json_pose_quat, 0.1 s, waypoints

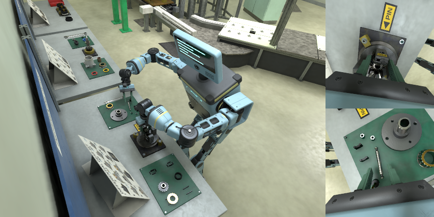R 461 -393 40, 13 46 -88, 96 -26 1, 41. L 500 -26 89, 0 2 -100, -100 0 0, 48. Base. Camera 900 770 1134, -40 -60 -69, -86 51 5
{"right": {"position": [0.461, -0.393, 0.040], "rotation": [0.145, -0.770, -0.590, -0.197], "gripper": 0.041}, "left": {"position": [0.500, -0.026, 0.089], "rotation": [0.007, -0.706, 0.708, 0.006], "gripper": 0.048}, "base": [0.000, 0.000, 0.000]}

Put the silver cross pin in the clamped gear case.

{"right": {"position": [0.461, -0.392, 0.016], "rotation": [0.146, -0.767, -0.591, -0.202], "gripper": 0.034}, "left": {"position": [0.500, -0.026, 0.090]}, "base": [0.001, 0.000, 0.001]}
